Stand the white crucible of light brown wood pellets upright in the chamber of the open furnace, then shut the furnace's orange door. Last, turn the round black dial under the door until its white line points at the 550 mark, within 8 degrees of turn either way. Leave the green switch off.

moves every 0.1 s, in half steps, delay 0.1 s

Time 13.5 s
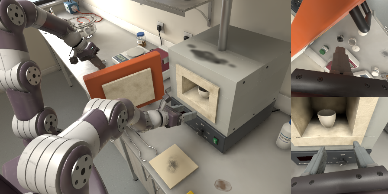C540 R531657402580535549558476422064e471584332 L440620451541590511415534541000e406532385

R507544429466492482500
R506538434468492482500
R506534438468490482500
R505532443468490482500
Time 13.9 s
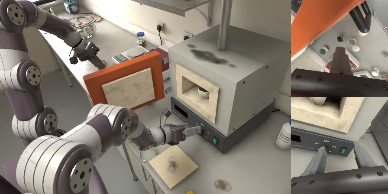C540 R532667387582536545558448437064e473587329 L440620451541590511415534541000e406532385

R506528446468490482500
R504524449468488482500
R506520455468488482500
R507518459468490482500
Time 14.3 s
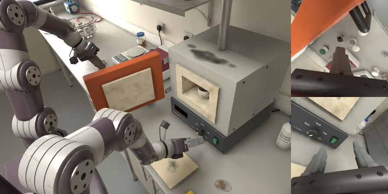C540 R534673377583535544554428457064e475589328 L440620451541590511415534541000e406532385

R508516462470490481500 L500496494
R507514467470490481500 L503494482
R505512467468488482500 L508494469498500501500
R506510469467488480500 L512492453496502501500
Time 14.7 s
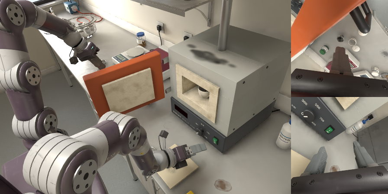C540 R535676371584534543547415476064e478592327 L440619449541590511415534541000e406532383

R504510470468490482500 L515490442496502501500
R505510472470490481500 L519490433494502502500
R505510474470488481500 L525492425494504502500
R504510476468488482500 L534494414494506502500
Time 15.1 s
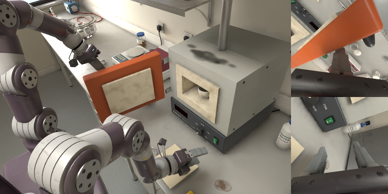C540 R537679365585532542533406503064e480594327 L445618436540591507415534541000e405530374

R504508476468488482500 L545498407492506500500
R504508476468488482500 L552498404491508498500
R502508477468488482500 L560498409491508496500
R500508479468488482500 L566496415491508496500
